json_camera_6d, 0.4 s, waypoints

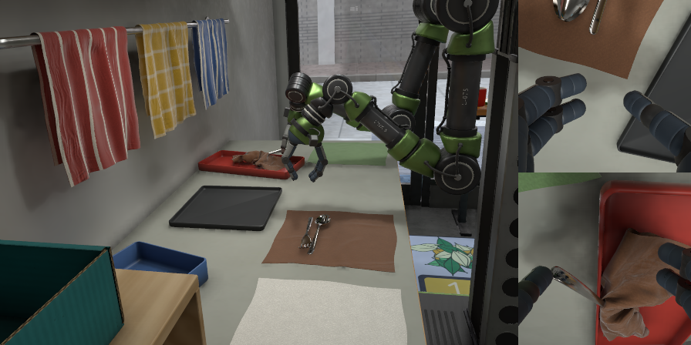R 111 -94 1608, -17 91 38, -31 31 -90, 85, tips 0 -52 145, 12 50 147, -12 50 147. L 118 5 1184, -2 94 34, -100 0 -5, 30, tips 0 24 145, 12 -23 146, -12 -23 147. Base. Camera 515, -6 -94 -33
{"right": {"position": [0.111, -0.094, 1.608], "rotation": [0.935, 0.271, -0.229, -0.311, 0.315, -0.897], "gripper": 0.085, "thumb": [0.000, -0.052, 0.145], "index": [0.012, 0.050, 0.147], "middle": [-0.012, 0.050, 0.147]}, "left": {"position": [0.118, 0.005, 1.184], "rotation": [0.050, 0.345, -0.937, -0.999, -0.002, -0.054], "gripper": 0.030, "thumb": [0.000, 0.024, 0.145], "index": [0.012, -0.023, 0.146], "middle": [-0.012, -0.023, 0.147]}, "base": [0.000, 0.000, 0.000]}

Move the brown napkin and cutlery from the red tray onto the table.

{"right": {"position": [0.112, -0.095, 1.612], "rotation": [0.935, 0.272, -0.229, -0.311, 0.315, -0.897], "gripper": 0.099, "thumb": [0.000, -0.059, 0.145], "index": [0.012, 0.058, 0.147], "middle": [-0.012, 0.058, 0.147]}, "left": {"position": [0.118, 0.005, 1.184], "rotation": [0.050, 0.346, -0.937, -0.999, -0.003, -0.054], "gripper": 0.030, "thumb": [0.000, 0.024, 0.145], "index": [0.012, -0.023, 0.146], "middle": [-0.012, -0.023, 0.147]}, "base": [0.000, 0.000, 0.000]}
